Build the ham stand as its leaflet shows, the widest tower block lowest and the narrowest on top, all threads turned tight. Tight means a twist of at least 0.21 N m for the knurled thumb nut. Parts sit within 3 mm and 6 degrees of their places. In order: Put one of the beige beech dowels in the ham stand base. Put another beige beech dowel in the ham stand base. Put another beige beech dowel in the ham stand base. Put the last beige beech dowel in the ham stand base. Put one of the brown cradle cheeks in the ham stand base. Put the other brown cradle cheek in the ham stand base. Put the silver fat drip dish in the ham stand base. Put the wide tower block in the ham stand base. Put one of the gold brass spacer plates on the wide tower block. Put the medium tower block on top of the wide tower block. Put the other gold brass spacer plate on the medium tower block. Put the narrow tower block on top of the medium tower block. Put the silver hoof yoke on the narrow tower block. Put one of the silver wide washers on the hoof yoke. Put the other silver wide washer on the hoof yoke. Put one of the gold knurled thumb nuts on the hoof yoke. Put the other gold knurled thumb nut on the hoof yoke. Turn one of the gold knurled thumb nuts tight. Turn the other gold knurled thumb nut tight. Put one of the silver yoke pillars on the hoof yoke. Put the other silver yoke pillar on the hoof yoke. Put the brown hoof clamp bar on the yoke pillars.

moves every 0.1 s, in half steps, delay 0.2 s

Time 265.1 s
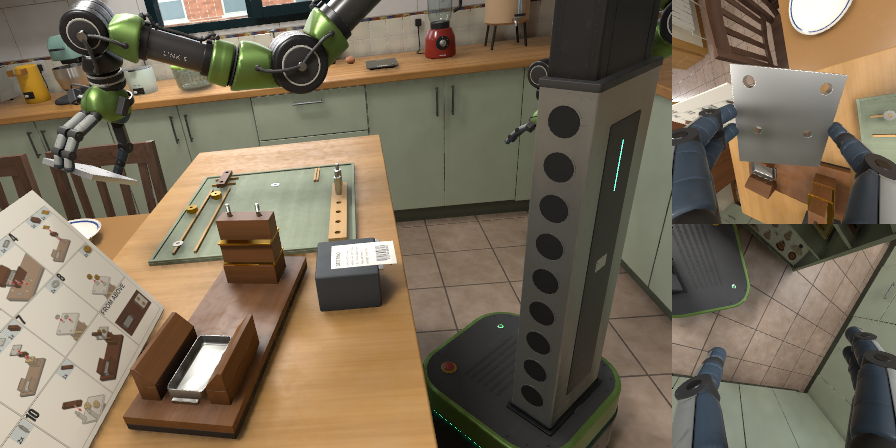C529 R627634576476591534448458574126t500425646i512574647m488574647e677542505 L383566448464584460527551582098t500557645i512443646m488443647e479536475

L605494447526408502500
L611494457526408502500
L616492464527408505500
L621490476528408506500
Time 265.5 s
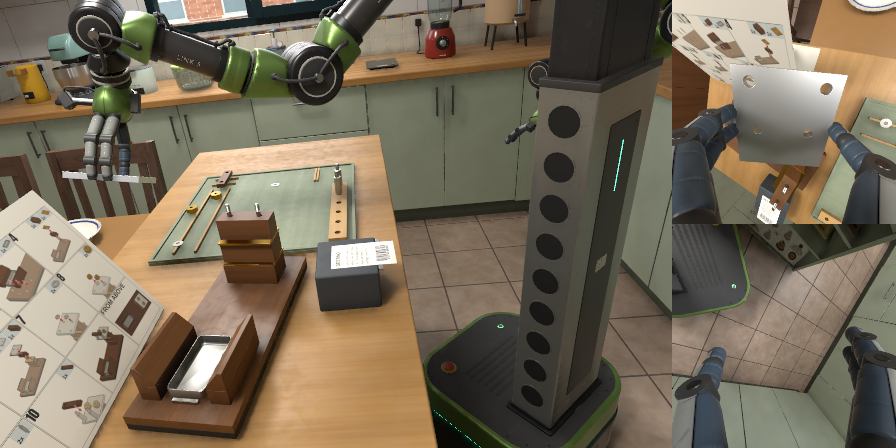C529 R627634576476591534448458574126t500425646i512574647m488574647e677542505 L399566436487590459479538590098t500557645i512443646m488443647e485541470

L626488485529408509500
L631486497533410511500
L632484507534410513500
L631484518534414513500
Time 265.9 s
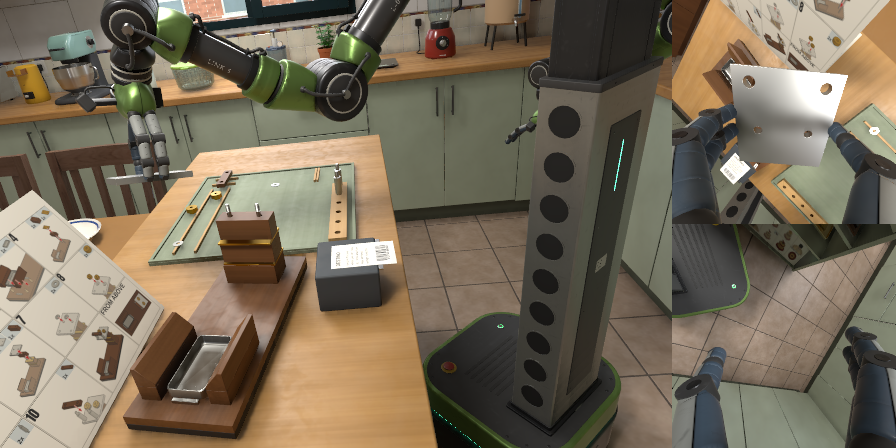C529 R627634576476591535448458574126t500425646i512574647m488574647e677542505 L416565431501596471437524574098t500557645i512443646m488443647e495549467

L626486526533420515500
L607498529526434514500
L583518528521448511500
L551552520514468508500
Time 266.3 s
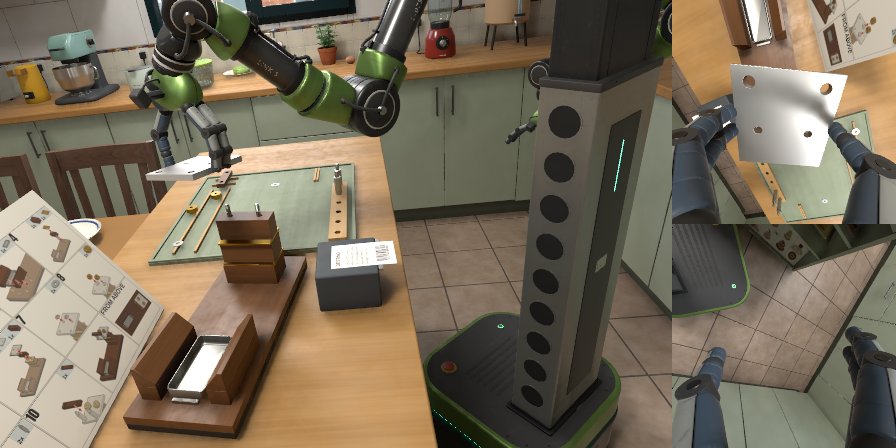C529 R627634576476591535448458574126t500425646i512574647m488574647e677542505 L436563433504599489409508541098t500557645i512443646m488443647e508558468

L527582512507482504500
L514590508
L509580505
L507552504
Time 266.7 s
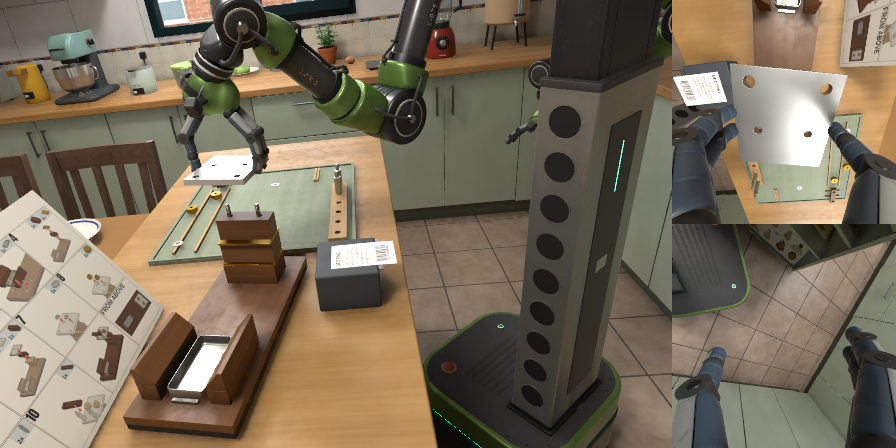C529 R627634576476591535448458574126t500425646i512574647m488574647e677542505 L446569436499600499402499520098t500557645i512443646m488443647e520565473

hold
L504508502500500500500
hold
hold
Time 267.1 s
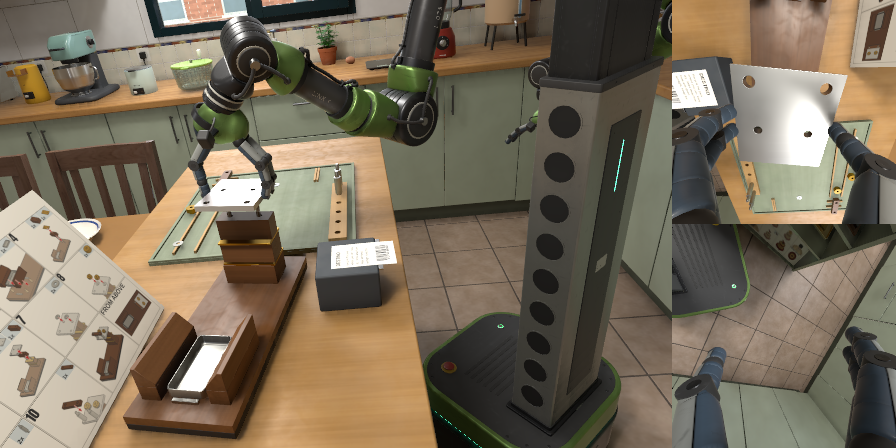C529 R627634576476591534448458574126t500425646i512574647m488574647e677542505 L447579436499600500402500519098t500557645i512443646m488443647e525567476

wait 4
L504494502
hold
hold
hold
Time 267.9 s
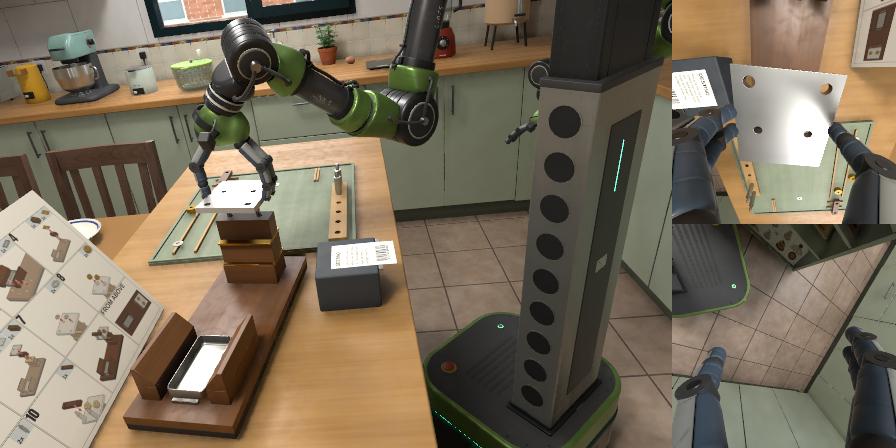C529 R627634576476591535448458574126t500425646i512574647m488574647e677542505 L447580436500600500402500519098t500557645i512443646m488443647e526567476

L502506501501500498500
L500516500504498497500
L500524500
L500524500
L502528501
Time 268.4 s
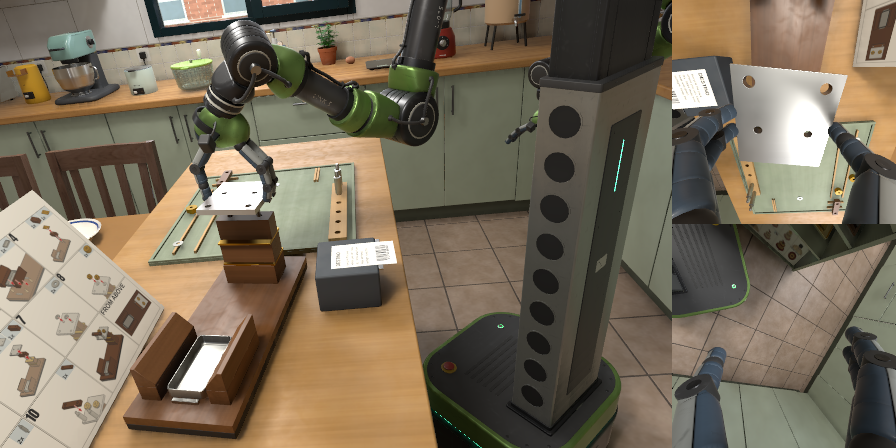C529 R627634576476591534448458574126t500425646i512574647m488574647e677542505 L447581436500600501402500518098t500557645i512443646m488443647e526567476

L504530502
L504532502
L502532501
L501522503
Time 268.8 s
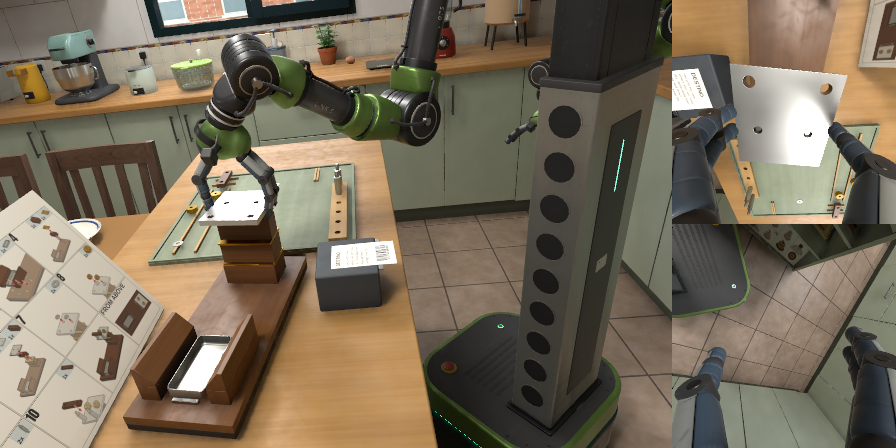C529 R627634576476591535448458574126t500425646i512574647m488574647e677542505 L447585436501600502402501518098t500557645i512443646m488443647e527568477

hold
hold
hold
L502500501t500478501i500518501m500517501
